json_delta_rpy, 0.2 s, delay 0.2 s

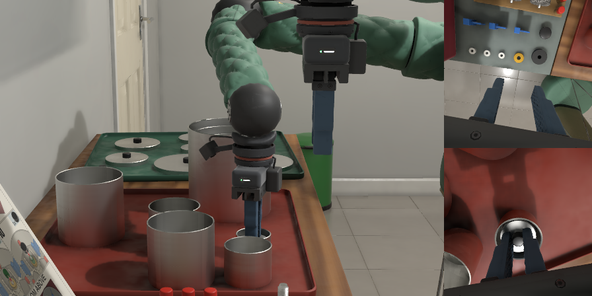R 547 297 46, 0 0 -100, -17 -98 0, 14. L 451 636 287, 0 0 -100, 1 -100 0, 38. Base. Camera 486 1470 479, 9 -97 -24, -100 -9 0

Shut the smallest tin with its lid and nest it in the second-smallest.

{"right": {"position": {"x": 0.6, "y": -0.2, "z": 7.0}, "grip": 0.27}}
